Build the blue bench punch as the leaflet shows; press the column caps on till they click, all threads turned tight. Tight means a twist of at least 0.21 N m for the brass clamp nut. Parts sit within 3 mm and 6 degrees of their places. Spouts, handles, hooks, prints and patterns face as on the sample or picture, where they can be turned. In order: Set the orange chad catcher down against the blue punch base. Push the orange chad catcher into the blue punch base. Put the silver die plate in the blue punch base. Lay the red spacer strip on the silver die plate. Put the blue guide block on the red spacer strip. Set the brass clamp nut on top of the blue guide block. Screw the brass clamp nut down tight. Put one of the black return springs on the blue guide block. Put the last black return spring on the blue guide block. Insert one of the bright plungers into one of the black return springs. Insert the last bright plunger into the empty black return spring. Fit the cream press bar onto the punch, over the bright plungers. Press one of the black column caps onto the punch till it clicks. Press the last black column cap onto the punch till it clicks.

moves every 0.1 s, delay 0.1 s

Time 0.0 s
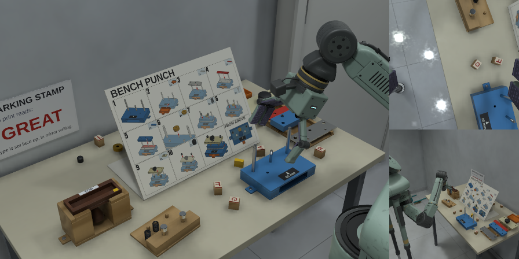C533 R540647465457590493459488591120e632650449

hold
R500497501500499500500
R501491502500498500500e500487497
R505492508501493498500e501481495
R511499517503487496500e502479493
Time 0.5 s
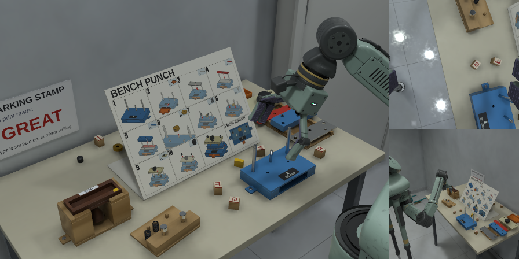C533 R540645465457590492457488590120e632648449

R516508527504479494500e499479495
R520511535504474492500e496473495
R522511538505471491500e492469497
R523511539506469491500e488467498
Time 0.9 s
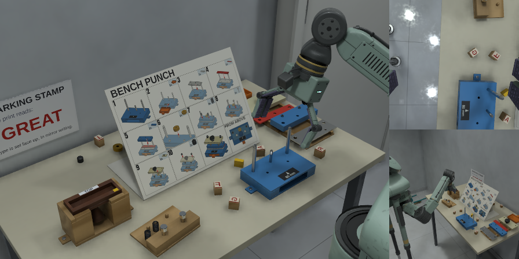C533 R547648477469594485431489572120e632639446

R524512540506468491500e485473503
R524512541506468491500e482479506
R523512541506468491500e481485509
R523512540507469491500e482486508
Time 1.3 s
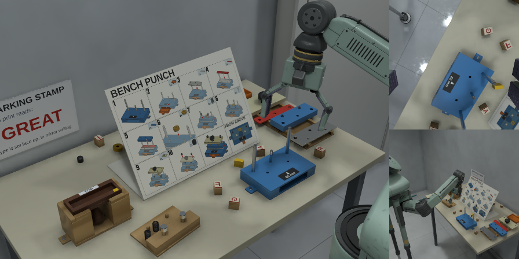C533 R557652493488598482406495533120e626628448

R521511539507469491500e483491509
R519510538507468491500e485497510
R514511534508468492500
R508510531508468493500
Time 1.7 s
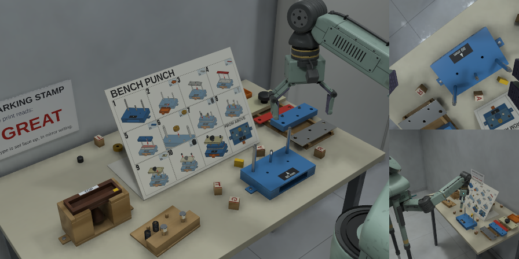C533 R565657509506599489401505489120e619625452

R502509525509468494500
R496508521509468495500e499503502
R490507516510468496500e502503500
R484507513510468498500e504504499
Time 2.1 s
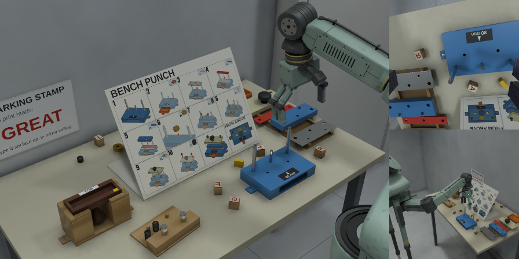C533 R566660519515599505416516448120e617627454

R478506507509468500500
R473505503509468501500
R467504497509468502500
R462503493509469503500e506510500
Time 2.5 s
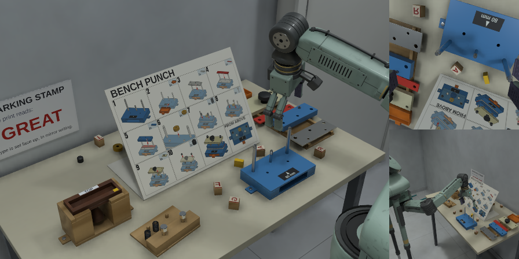C533 R556662521509597524447525419120e619630454

R458503490509469504500
R455502488509469504500
R454502487509469505500
R453502486509469505500e500518506
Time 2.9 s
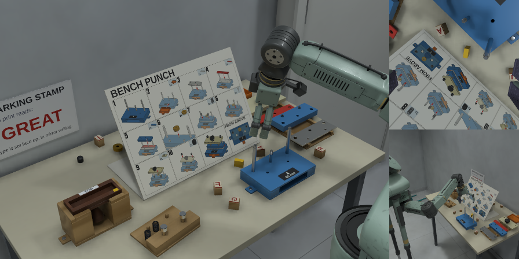C533 R539664517491593536485535408120e620635455

R459502487508472504500e496522509
R465502489506476503500
R474502492504482503500
R483501495503488503500
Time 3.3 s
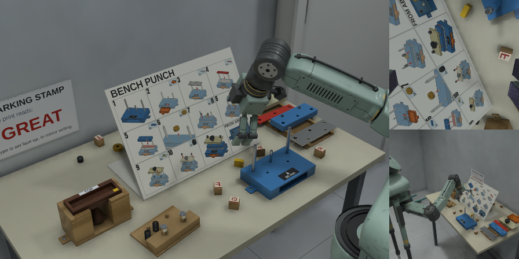C533 R523664512473588539517544412120e619644459

R491500497502493502500
R496500499
hold
hold
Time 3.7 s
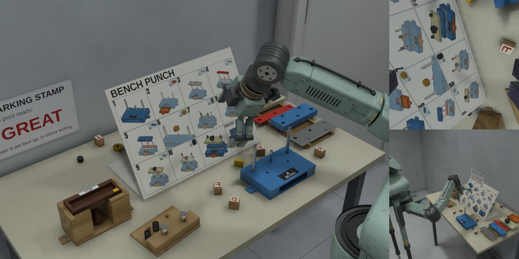C533 R519665511467586538524547415120e618647460

hold
B500499500
B501496500
B501491500
B502487500
B503482500
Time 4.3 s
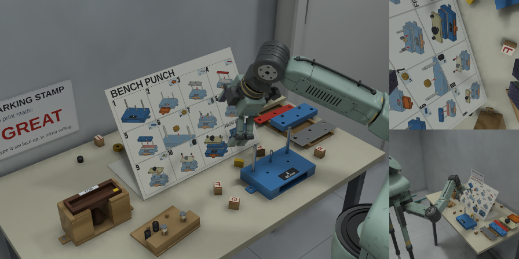C533 R520664513467586538523547415120e619647461

B504478500
B504474500
B505471500
B505467500
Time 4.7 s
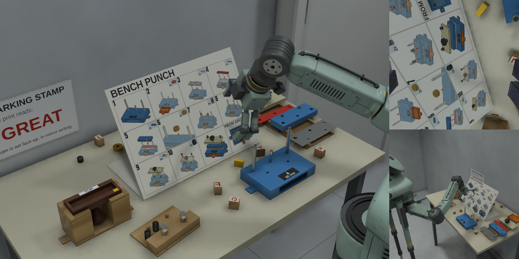C533 R524665520467586538523547415120e623647469

B506465500
B506461500
B506459500
B507457500
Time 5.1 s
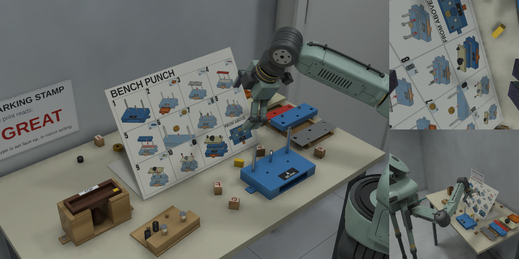C533 R531664533467586538523547415120e630647482

B507455500
B508454500
B508454500
B508453500
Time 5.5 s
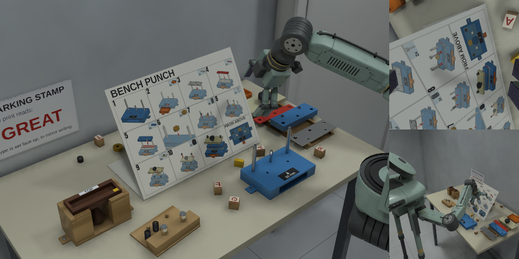C533 R540665549467586538523547415120e639647498

B507453500
B507453500
B507454500
B507456500
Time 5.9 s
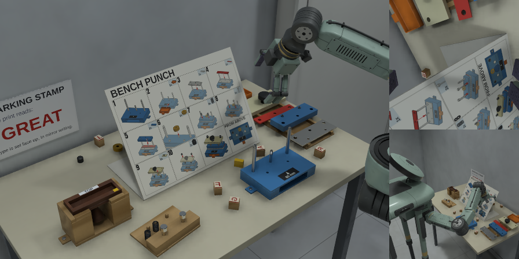C533 R549664566467586538523547415120e648647515

B507459500
B506461500
B506463500
B505466500
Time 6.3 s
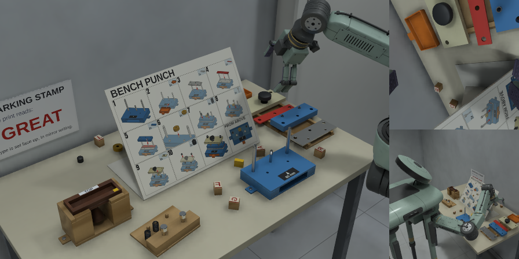C533 R558664581467586538523547415120e656647530

B505469500
B505473500
B504477500
B503481500
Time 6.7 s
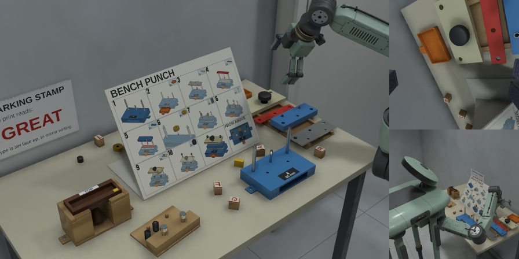C533 R564665593467586538523547415120e663647542

B502485500
B502489500
B501494500
hold
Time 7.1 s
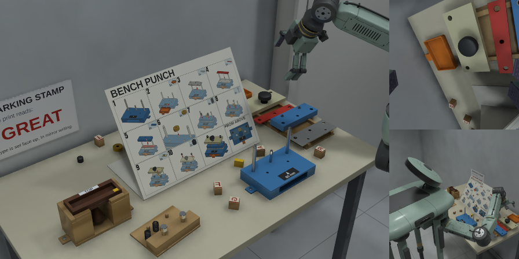C533 R567664599467586538523547415120e666647547

hold
hold
hold
hold
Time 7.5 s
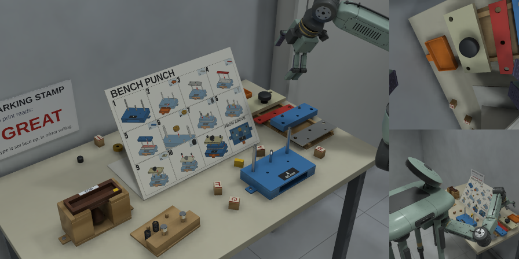C533 R568665599467586538523547415120e666647548

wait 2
R499495501499501500500
R496493502499503500500
R490500507496509500500
R484512513493516499500
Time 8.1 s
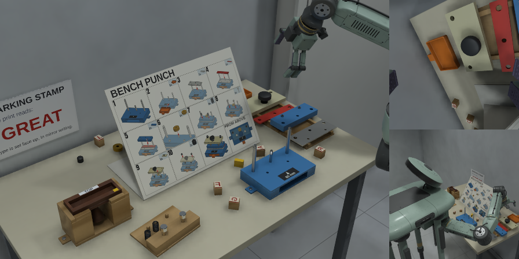C533 R567663600468587538521546413120e665645548

R477522518491522499500
R473526520489526499500e458493518
R471528521488528500500e455496517
R470529522488529501500e452500516
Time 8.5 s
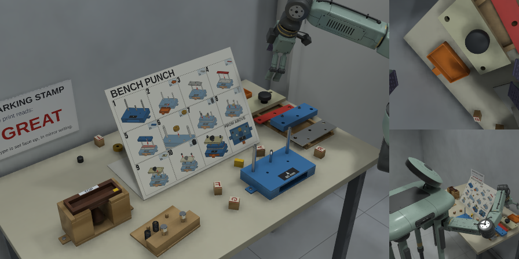C533 R557672607481592533492532406120e652643555

R470529522489528502500
R469529522489529503500
R470529522489528504500
R471527521490527505500
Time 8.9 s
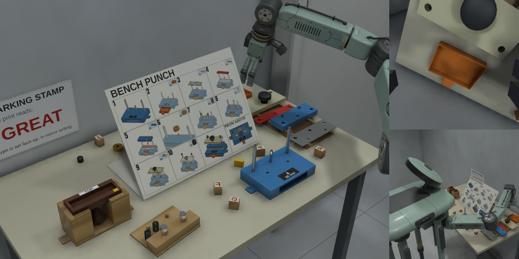C533 R545683616490597523454516413120e631645561

R474524518492524505500
R479520515494520505500e469508502
R486514511496514504500
R491509507497509502500
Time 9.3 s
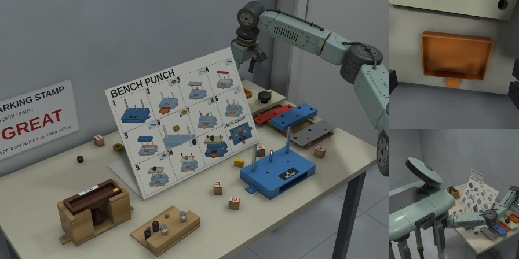C533 R535693623490598514428502431120e615650563

R495504503499504501500
hold
hold
R501500500
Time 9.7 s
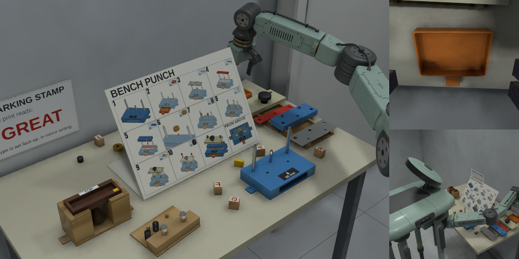C533 R533694624489599513424500435120e611651563

R500501501
R497506504
R494511507
R491519512
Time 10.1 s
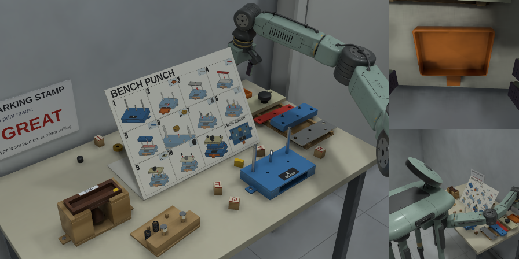C533 R533695625489598513424500435120e610651563

R489524514
R491525512
R494522507
R497517503
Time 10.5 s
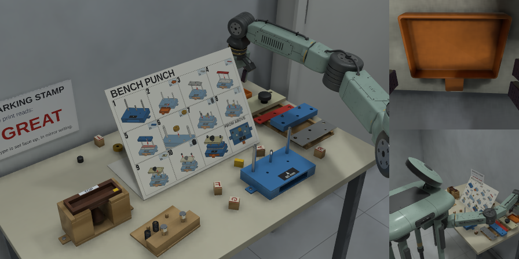C533 R529705630489599513424500435120e603655562

R500513501
R500508500
R500503500
hold
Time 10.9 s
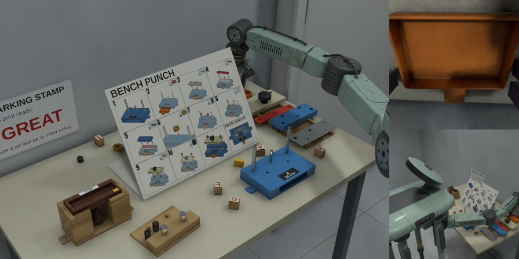C533 R528709630489598513424500435120e602658562

R500500500500500500481
hold
hold
hold
hold
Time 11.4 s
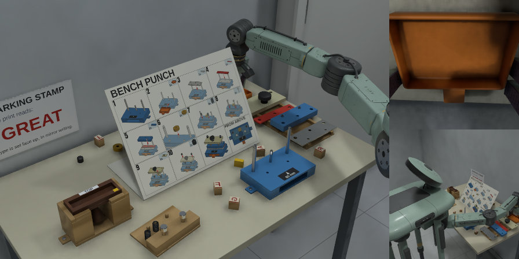C533 R528709630489598513424500435110e602658562

hold
hold
R500500500500500500495
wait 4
R500493500
R500485500e500488499
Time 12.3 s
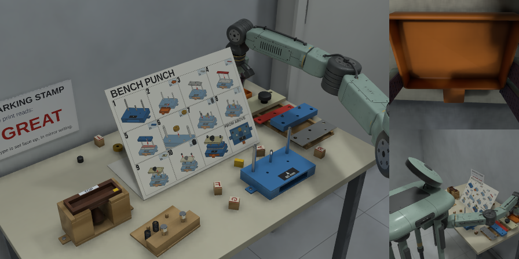C533 R528709630489598513424500435105e602658562

R500473500
R501465500
R500463500
R500464500
